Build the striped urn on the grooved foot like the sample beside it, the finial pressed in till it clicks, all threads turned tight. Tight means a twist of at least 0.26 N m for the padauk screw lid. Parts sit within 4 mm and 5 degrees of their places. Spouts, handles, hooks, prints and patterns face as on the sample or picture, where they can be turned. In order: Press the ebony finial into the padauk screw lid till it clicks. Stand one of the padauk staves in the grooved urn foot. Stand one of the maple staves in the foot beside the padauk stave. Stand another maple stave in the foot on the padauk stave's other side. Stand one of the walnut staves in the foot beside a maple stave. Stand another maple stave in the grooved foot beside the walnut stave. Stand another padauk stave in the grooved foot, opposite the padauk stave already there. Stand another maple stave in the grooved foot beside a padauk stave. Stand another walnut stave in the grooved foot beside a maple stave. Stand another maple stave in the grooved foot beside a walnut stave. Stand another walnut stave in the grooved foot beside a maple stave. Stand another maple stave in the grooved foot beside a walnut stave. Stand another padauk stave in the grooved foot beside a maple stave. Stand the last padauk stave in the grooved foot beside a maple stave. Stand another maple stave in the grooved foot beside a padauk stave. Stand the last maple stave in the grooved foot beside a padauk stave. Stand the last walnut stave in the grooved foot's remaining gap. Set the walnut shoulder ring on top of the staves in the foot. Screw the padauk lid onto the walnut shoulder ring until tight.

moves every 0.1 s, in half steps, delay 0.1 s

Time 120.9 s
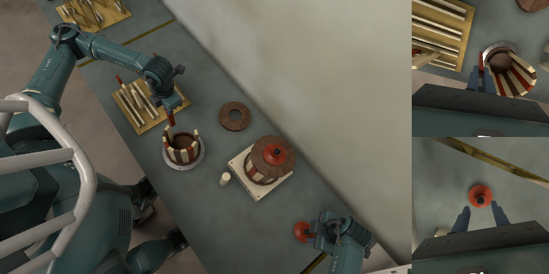C568 R590699247500600500464500407047e541615198 L469675345500600501563501422009e401627377

L511508463498504501500
L507504480
L501500495500500500500
L500500500
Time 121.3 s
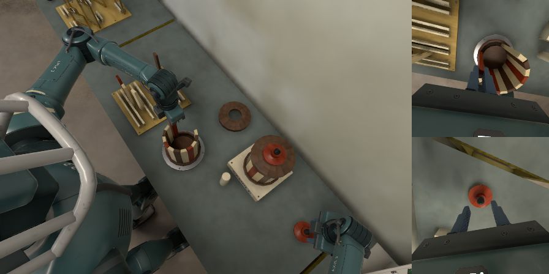C568 R590699247500600500464500407047e541615198 L472677337499600501558501418009e408629376

hold
hold
L496504498499500498500
L494508494
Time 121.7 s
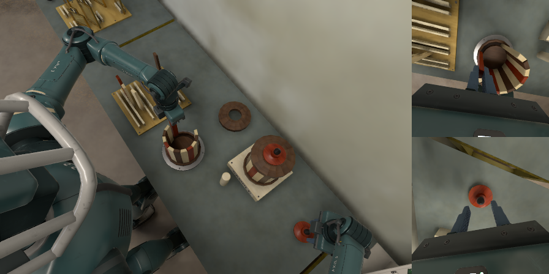C568 R590699247500600500464500407047e541615198 L472677337500600501558501418009e408629376

L494512494
L494514494499498498500
L496516498
L500518500500500500500
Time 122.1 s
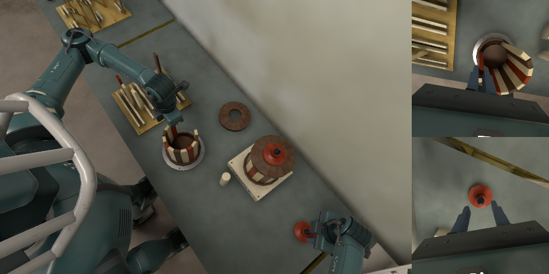C568 R590699247500600500464500407047e541615198 L470679335501600500559499419009e406630376

L502516499
L500514500
hold
L500502500
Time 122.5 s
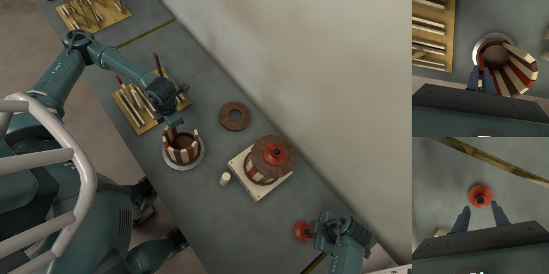C568 R590699247500600500464500407047e541615198 L470683335501600500558499419009e406631376

L500502500
hold
L500502500500500500517
hold
hold
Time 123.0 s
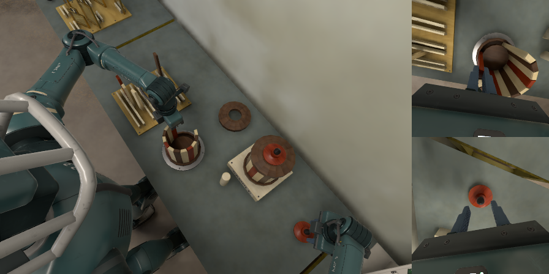C568 R590699247500600500464500407047e541615198 L470683335501600500558499419014e406631376

hold
L500496500
L500482500
L498464504
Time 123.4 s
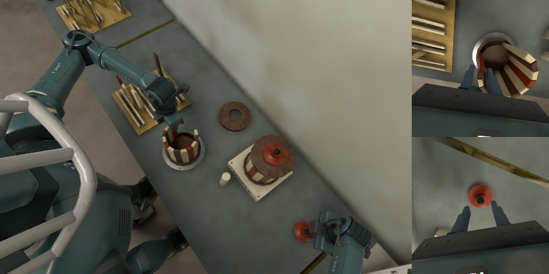C568 R590699247500600500464500407047e541615198 L470682335501600500558499419026e406631376

L486452515500506500500
L474450530500514500500
L453468547500532500500
L437490558500550500500
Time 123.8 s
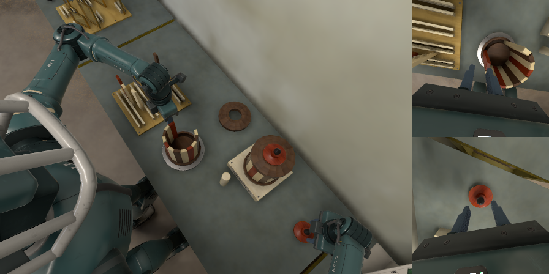C568 R590699247500600500464500407047e541615198 L466672340501600500552499414026e402627377

L427502565500560500500
L423504567500564500500
L421506570503566501500
L421506570503568501500
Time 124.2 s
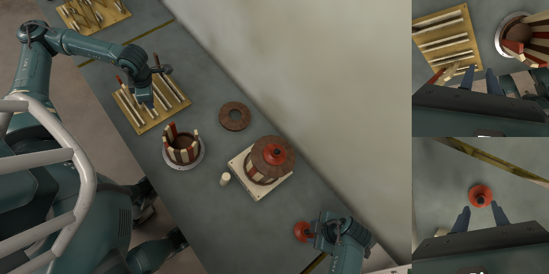C568 R590699247500600500464500407047e541615198 L450673355501600500509500400026e380624375

L421504570500568500500
L421504570500568500500
L423506569500566500500
L423506569501566502500
